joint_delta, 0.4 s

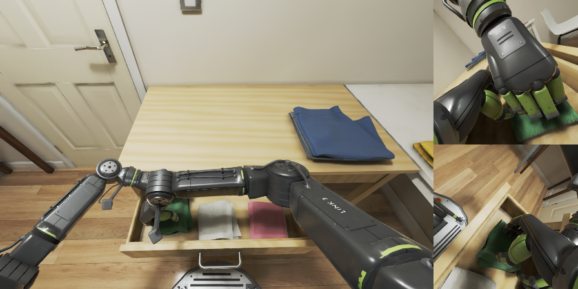R joints 59 -7 -93 86 56 -72 -1, 298 167 739, 7 -33 -94, -6 94 -33, 48, tips 15 15 124, 21 78 125, 4 78 125, -12 79 122, -28 81 109. L joints 15 41 -27 92 103 -72 -77, 376 157 744, -7 -41 -91, -5 91 -41, 49, tips 15 -15 124, 21 -78 126, 4 -79 125, -13 -79 122, -26 -84 108. Torso joints 380. Base. Head 0 49. Camera 100 3 1345, 66 0 -75, 0 -100 0

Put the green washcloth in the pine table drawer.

R503527518547497509512501t500499500i500500500m500501500r500500500l500500500 L518517486548464505567500t500500500i500500500m500500500l499504501 B500500500 E500500
